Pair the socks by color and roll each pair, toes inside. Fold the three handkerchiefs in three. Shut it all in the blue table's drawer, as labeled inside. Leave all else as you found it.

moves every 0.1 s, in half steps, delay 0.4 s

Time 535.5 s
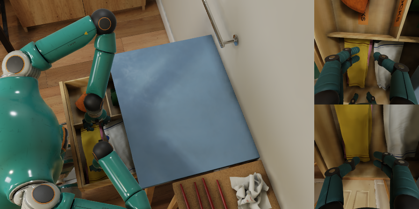C566 R463860337496600499596504526032t500475645i512524646m488524647e502791274 L450859384495600499596505526032t500525645i512476647m488476647e463753440

R535454494500500496500 L530460521502500496500e470460518
R536460492 L530466524502500496500
R536468492501500498500 L529474523502500496500
R529480493 L522482519
R521486495499500497500 L516488513501500498500
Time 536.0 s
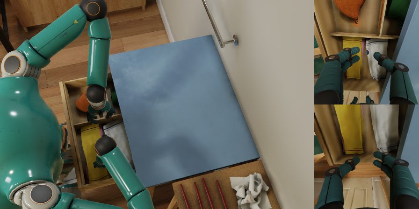C566 R471843336500600500596500526032t500475645i512524646m488524646e504778270 L457844389499600500596501526032t500525645i512476647m488476647e454738445

R511494497 L508494507
L503500504
hold
R500500500 L500500500
L499500502498500499500t500496500i500505500m500504500
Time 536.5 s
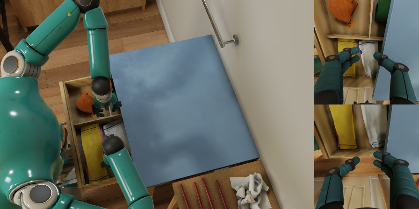C566 R477838335502600500596498526032t500475645i512524646m488524647e503773265 L462840393501600501596499527032t500525645i512476647m488476647e450735449

L500498512494500499500t500495500i500506500m500505500
L500498525489500499500i500506500m500505500
L499498543480500498500t500495500i500506500m500505500
L501496557473500499500t500495500i500506500m500505500
L498496563469500499500t500495500i500506500m500505500
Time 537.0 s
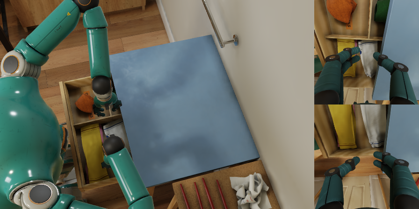C566 R478838335502600500596498526032t500475645i512524646m488524647e503773265 L462840394502600499596499527026t500522645i512479647m488478647e448735451

L492498564467500498500t500495500i500506500m500505500e375544578
L487498561467502498500t500495500i500506500m500505500
L484500558470502497500t500495500i500506500m500505500
L478500552469500494500t500495500i500506499m500505500
L471502548468496492500t500495500m500506500
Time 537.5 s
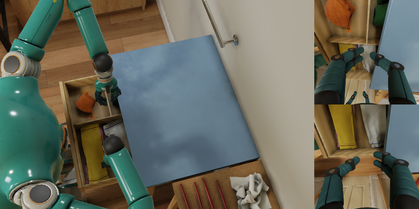C566 R477838335502600500596498526032t500475645i512524646m488524647e503773265 L462839407503596473596504526011t500515645i512488647m488485647e421743472

L468502546470494488500t500495500i500503500m500506500
L469502544471494486500t500498499i500502499m500503499
L468502542470496488500t500490495i500510496m500509496
L467504539470496488500t500481489i500517492m500515492
L466504536470494488500t500479488i500518491m500516492
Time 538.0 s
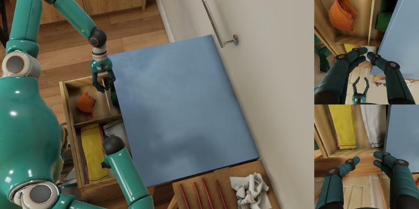C566 R477838335502600500596498526032t500475645i512524646m488524647e503773265 L457839419508585448596507527000t500508645i512495646m488492647e398750479

L468502533473494487500t500486493i500511495m500510495
L482500520482496490500t500494497i500505497m500504498
Lt500501500i500500499m500499501
Lt500502500i500499500m500498501e507494499
hold
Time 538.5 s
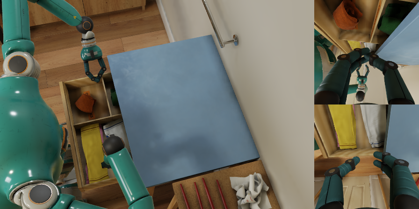C566 R477838335502600500596498526032t500475645i512524646m488524647e503773265 L448839430522564426595503532000t500502643i512499645m488498645e378753479

L498502499
L500500500
hold
L498500499506502501500
L497500496513502505500
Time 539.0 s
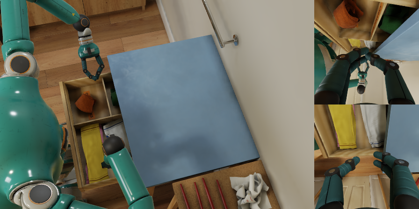C566 R477838335502600500596498526032t500475645i512524646m488524647e503773265 L447839431524561425595503532000t500505644i512497646m488496646e378752479

L497502494521500507500
L495502493527502508500
L495502493532502508500m500501500
L495502493534502509500
L497502494530502507500
L497502494526502507500
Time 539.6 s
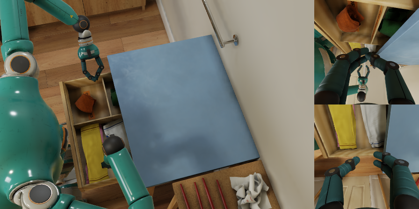C566 R477838335502600500596498526032t500475645i512524646m488524647e503773265 L446839430520573434595502531000t500505644i512497646m488496646e376751478

L498502495520500504500t500499500i500501500
L499502497514500503500
hold
L500500500502500501500
hold
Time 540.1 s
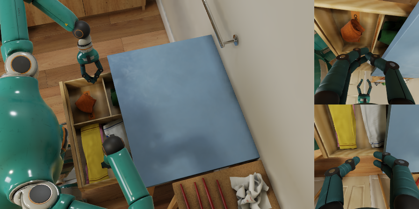C566 R477838335502600500596498526032t500475645i512524646m488524647e503773265 L445840429514588454595500530000t500505644i512497646m488496646e377750478

hold
L496500503494500499500
L493498505489498496500
L489498508481494492500
L485498510474492490500
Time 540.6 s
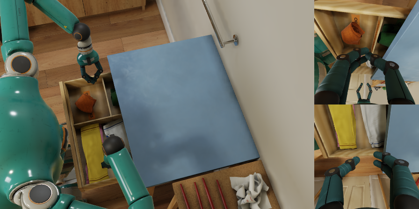C566 R477838335502600500596498526032t500475645i512524646m488524647e503773265 L445840429513590458595500530000t500505644i512497646m488496646e378750478

L480498512469492490500
L476498510468492487500
L473500508468492487500
L468500508468490487500
L461500504471484486500
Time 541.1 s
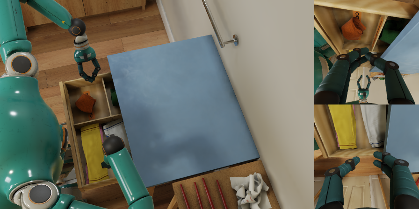C566 R477838335502600500596498526032t500475645i512524646m488524647e503773265 L442839431521579442594500535000t500505644i512497646m488496646e370750476

L453502499475480484500e452502479
L440502492476478485500e454494475
L433502489478476486500e457492474
L431502485482476488500e458490472
L428504481483476489500e482480483
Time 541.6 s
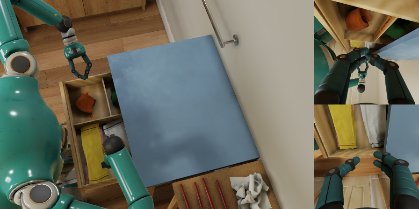C566 R477838335502600500596498526032t500475645i512524646m488524647e503773265 L433839432539556427588499547000t500505644i512497646m488496646e359751472

L431504476489476492500e529468505
L437506474494476494500e569468529
L439510474496476495500e593496546
L439514474497474494500e602536556
L441518475497472494500e591576554
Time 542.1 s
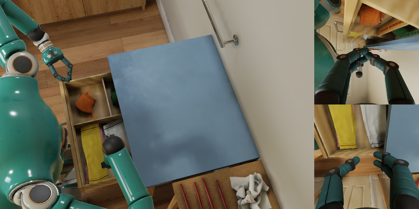C566 R477838335502600500596498526032t500475645i512524646m488524647e503773265 L416839428560540430576500565000t500505644i512497646m488496646e352748467

L448524474497468496500e568610546
L458532472499466497500e550638534
L468548471501466498500e524656515
Re500496500 L475560470501464498500e490652497
L486566472500464500500e463630480
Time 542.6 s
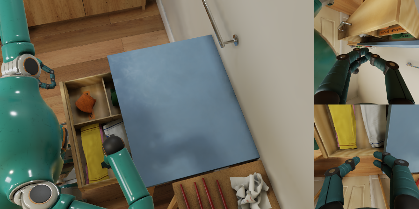C566 R477838335502600500596498526032t500475645i512524646m488524647e503773265 L401843422577535447557500582000t500505644i512497646m488496646e374752478

L494568474500464500500e453610470
L507564479500468500500e456584469
L520556484499474502500e465560472
L525544488501482503500
L521534491502488501500
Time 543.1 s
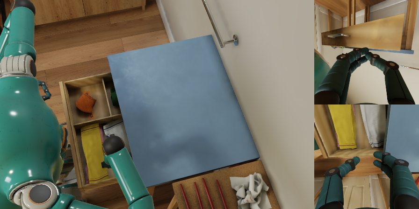C566 R477838335502600500596498526032t500475645i512524646m488524647e503772265 L394860415591534477524500597000t500505644i512497646m488496646e374796478

L512518495500494500500
L504506497
hold
hold
L510500503
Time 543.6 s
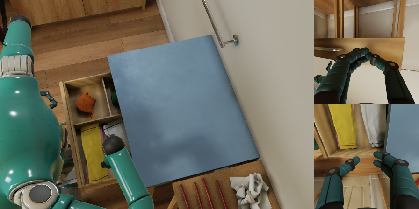C566 R477838335502600500596498526032t500475645i512524646m488524647e503772265 L399870412594534492509500600000t500505644i512497646m488496646e369808473

L518500505
L519500506
L519500506
L519500506
L518500505
L518500505
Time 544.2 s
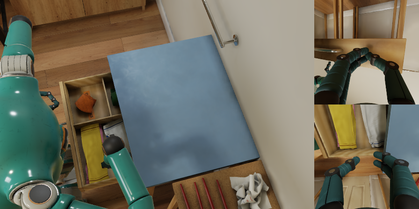C566 R477838335502600500596498526032t500475645i512524646m488524647e503772265 L401871413594534492508500600000t500505644i512497646m488496646e371808474

L518500505
L526500507t500499500
L535500510
L542500511t500495498i500505498m500504499
L543500512t500485492i500513494m500512495
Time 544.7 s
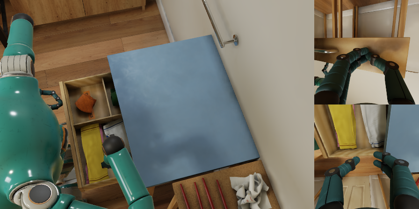C566 R477838335502600500596498526032t500475645i512524646m488524647e503772265 L405871414593535492509500600000t500505644i512497646m488496646e372806475

L547500514t500477485i500520489m500519490e526492507
L551500514t500478485i500519489
L553500515t500480486
L554498518t500481488
L559500521
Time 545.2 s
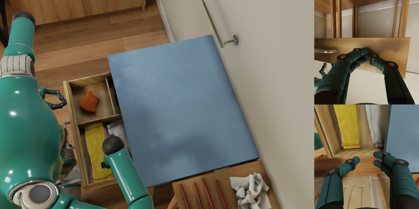C566 R477838335502600500596498526032t500475645i512524646m488524647e503772265 L411871416593534491509500600000t500502643i512498646m488496645e376804476

L562500520
L562500520t500484489i500515491m500517492
L564500521t500490493i500510494m500512495
L564500521t500496497i500505497m500507498e530486507
L564500521t500502500i500501500m500502501
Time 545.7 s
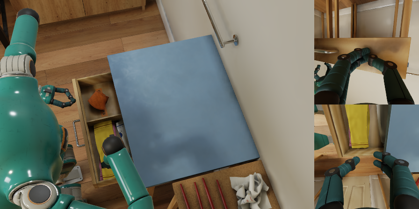C566 R477838334502600500596498526032t500475645i512524646m488524647e503772265 L421871418593534491509500600000t500499642i512500645m488496644e380801478

L564500521t500505501i500498501m500499501
L564500521t500504501i500498501m500499501
L565500519t500503501
L565500519m500500502
L565500519
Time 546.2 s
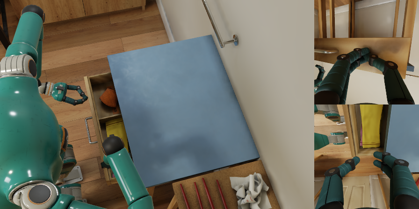C566 R477838335502600500596498526032t500475645i512524646m488524647e503772265 L435871422594534491509500600000t500502642i512498646m488496645e386797480

L563500518i500498501
L560502519t500503501
L557502517
L555502516e527494501
L550500516m500501501
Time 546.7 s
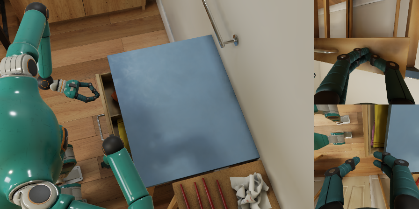C566 R477838335502600500596498526032t500475645i512524646m488524647e503772265 L447871425594534491509500600000t500504643i512498646m488495645e390795480

L549500515t500496498i500503498m500504499
L545500513t500486493i500511494m500512496
L541500513t500478486i500518489m500519491
L538500514t500479487i500518489m500519491
L535500515m500519491
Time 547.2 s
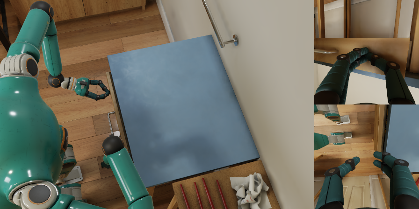C566 R477838335502600500596498526032t500475645i512524646m488524647e503772265 L459871429594534491509500600000t500506643i512497646m488495645e395793481

L532500513t500483489
L527500513
L524500511t500483490i500518491
Lt500486491i500515492m500517492
Lt500491495i500510495m500512495
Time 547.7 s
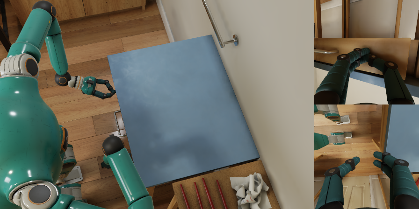C566 R477838334502600500596498526032t500475645i512524646m488524647e503772265 L465871430594534491510500600000t500499640i512499644m488496644e397793480

Lt500497498i500505497m500507498
Lt500503501i500501500m500502501
L514500508t500506502i500498501m500499502
Li500498501
Lt500504501
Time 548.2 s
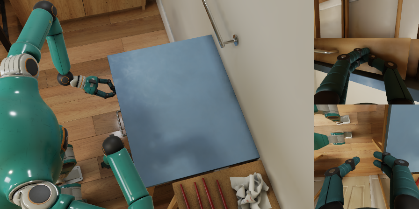C566 R477838335502600500596498526032t500475645i512524646m488524647e503772265 L467871431594534491510500600000t500500641i512498645m488496644e398793480

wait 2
Lt500503501
L515500506
L519500508m500501501
L523500508t500502501
L526500507
L526500507t500501501
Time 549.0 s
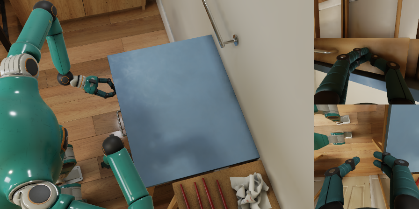C566 R477838335502600500596498526032t500475645i512524646m488524647e503772265 L467871431594534491509500600000t500505642i512497646m488495645e398793480

L526500510t500498500i500501499m500503500
L526500510t500488494i500510495m500511496
L525500509t500482490i500515492m500516493
L525500509t500490494i500509495m500511496
L522500510t500498499i500503499m500506499
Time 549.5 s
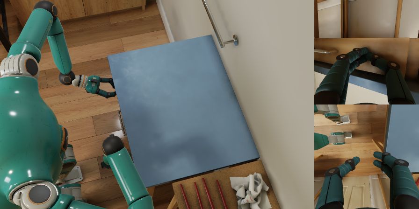C566 R477838335502600500596498526032t500475645i512524646m488524647e503772265 L470871432594534491509500600000t500506643i512496646m488495645e399793480

L522500510t500505502i500498501m500500501
L520500509t500505502
L519500508m500501501
L517500507t500502501
hold
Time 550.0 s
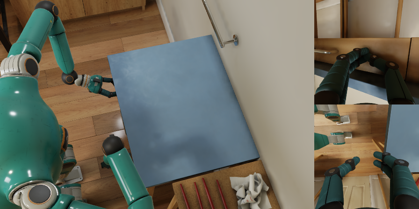C566 R477838335502600500596498526032t500475645i512524646m488524647e503772265 L472871432594534491510500600000t500503642i512497646m488495644e400793480

Lt500498500i500502500m500503501
Lt500488494i500510495m500511496
Lt500479488i500518490m500518492
L520500509t500478487i500519489m500520491
L521500512502496501500t500481488
hold
L521500512t500483489m500519492
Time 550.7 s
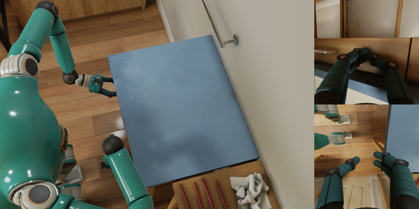C566 R477838335502600500596498526032t500475645i512524646m488524647e503772265 L473871432594534491510501600000t500501641i512498645m488496644e400793480

Li500518490
Lt500484490i500516491m500518493
R502502501 L517500511t500490494i500511494m500513495
R498504499501500503500 L507500508t500496497i500506497m500508498
R493508496500500504500 L492500502t500502500i500502499m500504500
R486510492499500506500 L471500495500498500500t500506502i500498501m500500501
R483510493 L460500490i500498501m500499501
R489506494499500502500 L474500493t500504501i500498501
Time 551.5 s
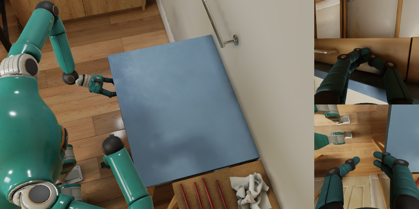C566 R477838334502600500596498526032t500475645i512524646m488524647e502772265 L473871432593534491509500600000t500499641i512499645m488495644e400793480

Lt500503501
hold
L500500500
R496502498499500502500t500493500i500507500m500507500 L490500497t500503501i500497500m500498500
R488508493500500504500t500486500i500514500m500514500 L465500492t500514503i500486502m500488502e493500501
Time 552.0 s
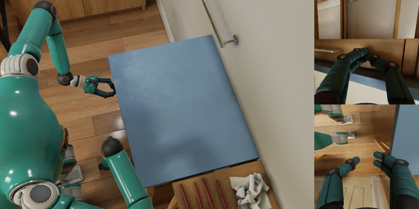C566 R474840333498600499596502526032t500475645i512524646m488524647e502774264 L467871431594534492508500600000t500504642i512497646m488495646e397793480

R481512489498500508500t500487500 L445500488t500527503i500478502m500475502e486502501
R479514488498500508500 L438498484t500531501i500468500m500471500
R477514488498500508500 L436498483m500477499
R477514488498500508500 L437498486m500487499
R477516488498500508500 L437498486
